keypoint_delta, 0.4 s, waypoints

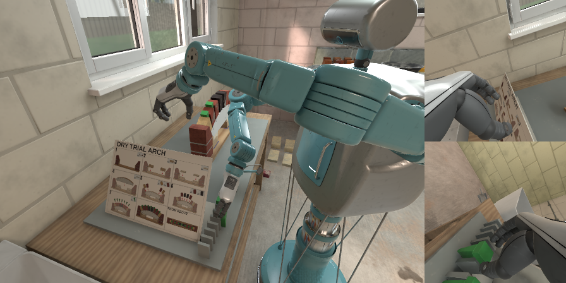R 22 595 541, -28 95 9, -33 -1 -94, 42, tips 15 18 125, 21 75 125, 4 75 125. L -109 251 592, 5 92 40, 99 1 -14, 50, tips 15 -15 124, 21 -79 125, 4 -79 125. Base. Camera 709, -1 50 86, 100 2 0

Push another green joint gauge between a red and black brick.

R500518499495500489505500515t500506500i500491500m500492500 L501501500499500501499499503t500500500i500501500m500501500 B500499500
